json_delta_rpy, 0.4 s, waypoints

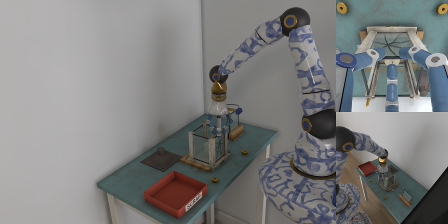R 446 -9 153, -1 1 -100, 50 87 0, 24, tips 0 -20 146, 18 10 147, -17 10 147. Base. Camera -168 1001 773, 61 -69 -40, -77 -64 -7

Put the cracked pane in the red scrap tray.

{"arm": {"position": {"x": -0.5, "y": -0.4, "z": -18.0}, "rotation": {"roll": -0.1, "pitch": -0.3, "yaw": 0.0}, "grip": 0.08, "thumb": {"thumb_x": 0.0, "thumb_y": 7.8, "thumb_z": 0.0}, "index": {"index_x": -6.1, "index_y": -4.1, "index_z": 0.2}, "middle": {"middle_x": 7.1, "middle_y": -4.2, "middle_z": 0.2}}, "base": {"forward": 0.1, "left": 0.1, "turn_left": 0.0}}
